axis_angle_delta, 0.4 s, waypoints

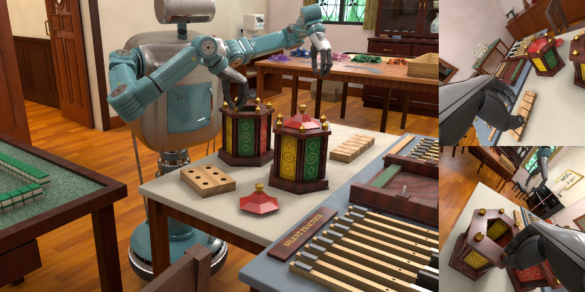R 460 -15 208, 1 1 -100, 26 97 1, 5, tips 14 37 125, 21 56 126, 4 57 126. L 482 358 283, 0 0 -100, -97 26 0, 32, tips 15 -23 124, 24 -71 125, 7 -71 125. Base. Camera 1496 -813 544, -77 54 -34, 58 81 -1

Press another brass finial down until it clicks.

right position: 0.1 -0.1 -1.5; rotation: -0.71 0.71 0.03 0.5; gripper: 0.0; thumb: 0.2 0.8 -0.2; index: -0.1 -0.2 -0.1; middle: 0.0 -0.5 -0.2
left position: 0.1 0.0 -0.1; rotation: -0.03 1.00 0.01 0.1; gripper: 3.2; thumb: 0.0 0.0 0.0; index: 0.0 0.0 0.0; middle: 0.0 0.0 0.0
